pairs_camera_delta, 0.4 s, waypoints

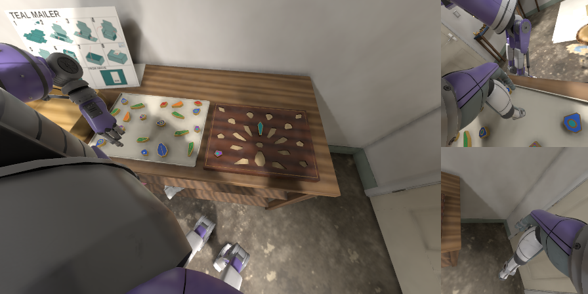R 478 111 141, 0 47 88, 73 -60 32, 96, tips 15 -12 123, 21 106 124, 4 106 125, -13 107 122. L -370 -33 523, 1 48 88, -63 -68 37, 32, tips 16 -14 125, 15 -79 126, 6 -43 74, -10 -40 66. Base. Head 37 62. Camera 518, 0 -47 -88

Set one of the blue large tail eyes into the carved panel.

R: position x=+0 y=+0 z=+0 | L: position x=-87 y=-4 z=+20 rotation rx=+0.0 ry=-0.2 rz=+1.1 grip=+1 thumb thumb_x=+0 thumb_y=-1 thumb_z=+0 index index_x=+0 index_y=+0 index_z=+0 middle middle_x=+0 middle_y=-1 middle_z=+0 ring ring_x=+0 ring_y=+0 ring_z=+0 | head pan=-0.1 tilt=-0.1
